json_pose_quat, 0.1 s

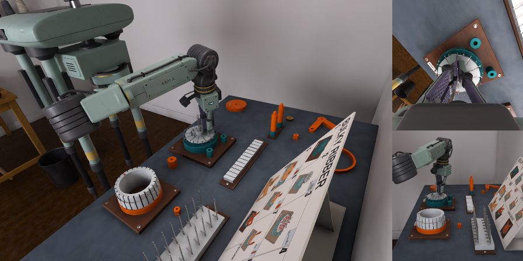R 571 101 81, -9 12 -99, 83 -54 -15, 1. Base. Camera 983 -438 516, -55 62 -55, 79 60 -11
{"arm": {"position": [0.571, 0.101, 0.081], "rotation": [0.076, -0.878, -0.472, 0.013], "gripper": 0.001}, "base": [0.000, 0.000, 0.000]}

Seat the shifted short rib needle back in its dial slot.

{"arm": {"position": [0.571, 0.101, 0.079], "gripper": 0.000}}
